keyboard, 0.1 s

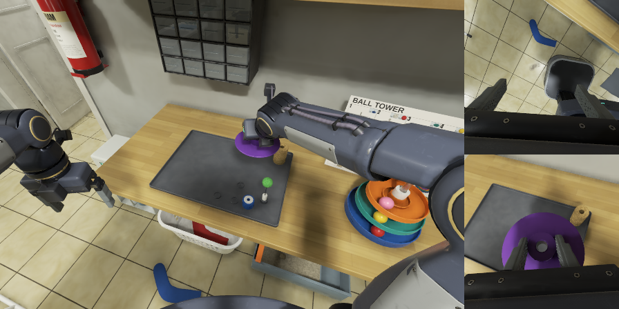R 79 410 490, -7 77 64, 100 1 10, 43. L -355 441 272, 0 100 0, 100 0 10, 110. Base. Head 0 45. Camera 691, 0 71 71, 100 0 0

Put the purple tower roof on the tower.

R> d23 r7 s5 e2 x10
